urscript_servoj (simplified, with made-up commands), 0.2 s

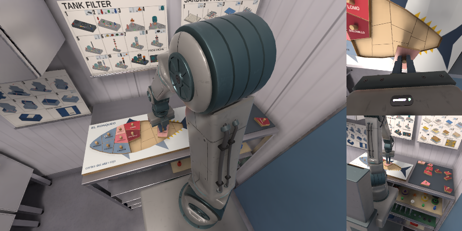R joints -39 7 -29 133 4 41 -5, 390 63 94, 0 -1 -100, 21 -98 1, 12. Torso joints 532. Base. Head -17 49. Camera -2 127 641, 63 -19 -75, -29 -96 0
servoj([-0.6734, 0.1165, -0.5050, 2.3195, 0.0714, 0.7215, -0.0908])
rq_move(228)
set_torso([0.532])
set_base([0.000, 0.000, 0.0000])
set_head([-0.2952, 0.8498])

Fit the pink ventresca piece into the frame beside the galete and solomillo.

servoj([-0.7585, 0.1494, -0.4070, 2.2769, 0.0858, 0.7250, -0.0566])
rq_move(255)
set_base([0.000, 0.000, 0.0005])
